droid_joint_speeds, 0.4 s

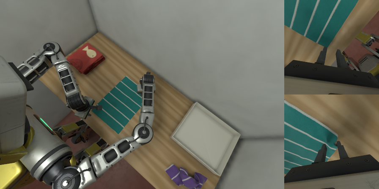R joints 81 22 -90 58 -95 83 -9, 570 -161 826, -1 -1 -100, 71 -71 0, 34. L joints 86 15 -95 127 -97 87 43, 249 4 871, 0 0 -100, -94 -35 0, 30. Torso joints 363. Base. Camera 280 -298 1653, 31 17 -94, 64 -77 8

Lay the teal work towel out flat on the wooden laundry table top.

[-0.01, -0.03, 0.00, -0.06, 0.00, 0.00, -0.03, 0.69, 0.00, 0.01, 0.00, -0.02, 0.00, -0.01, -0.03, 0.73, 0.000, 0.046, 0.000, 0.000]
